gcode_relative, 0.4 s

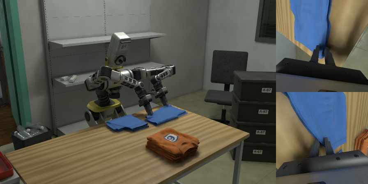R 482 -23 27, 59 -1 -81, 81 -1 59, 19. L 431 190 26, 58 -1 -81, -81 1 -58, 18. Base. Camera 1819 -1320 778, -71 63 -30, 66 75 0

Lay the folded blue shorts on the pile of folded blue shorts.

T1 G91 G1 X-21.7 Y0.7 Z6.7 A0.1 B5.6 C0.1 S18.6
T2 G91 G1 X-20.2 Y0.3 Z6.8 A0.2 B5.5 C0.0 S18.3
